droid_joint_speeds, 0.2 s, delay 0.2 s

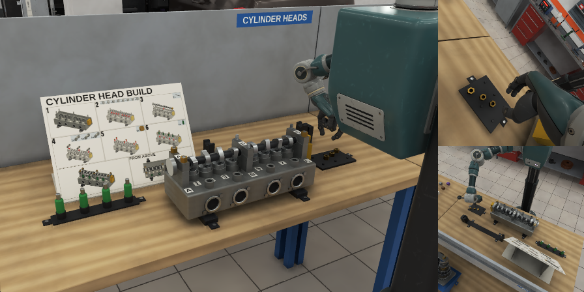R joints 82 38 -114 61 -80 99 0, 521 -323 106, 0 1 -100, -93 -37 -1, 29, tips 15 25 124, 24 69 125, 6 69 125, -10 40 66, -22 39 59. Torso joints 847. Base. Camera -423 636 640, 79 -45 -42, -48 -87 3

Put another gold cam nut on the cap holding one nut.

[-0.09, -0.05, 0.00, -0.11, -0.01, -0.07, -0.04, 0.69, 0.000, 0.000, 0.000, 0.000, 0.000, 0.000, 0.000, 0.000, 0.000, 0.000, 0.000, 0.000, 0.000, 0.000, 0.000, 0.000, 0.000, 0.000, 0.00]
